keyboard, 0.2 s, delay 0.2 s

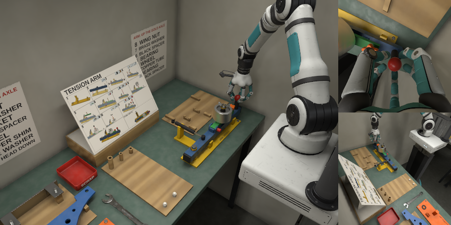R 369 819 1197, 0 100 0, 93 0 37, 44, tips 0 -30 147, 29 -10 146, 18 25 146, -17 24 146, -28 -9 146. Base. Camera 953, 1 61 79, 100 -2 0

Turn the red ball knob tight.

> q22
